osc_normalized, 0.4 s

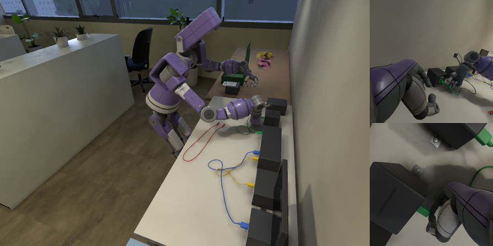R 560 35 33, -2 90 -43, 1 -43 -90, 0, tips 16 37 106, 19 52 109, 6 45 63, -10 43 56. L 464 244 142, -11 -79 -60, -94 29 -21, 9, tips 18 -30 106, 18 -64 108, 6 -44 74, -10 -40 66. Base. Camera 577 -1213 817, -33 75 -57, 93 37 -6

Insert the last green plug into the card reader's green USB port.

[0.046, -0.008, 0.007, -0.001, -0.011, -0.018, 1.00, 0.000, 0.000, 0.000, 0.006, -0.005, -0.004, 0.000, 0.000, 0.000, 0.000, 0.000, 0.000, 0.000, 0.000, 0.000, 0.000, 0.000, 0.000, 0.81, 0.000, 0.000, 0.000, 0.000, 0.000, 0.000, 0.000, 0.000, 0.000, 0.000, 0.000, 0.000, -0.002, 0.000, 0.000]
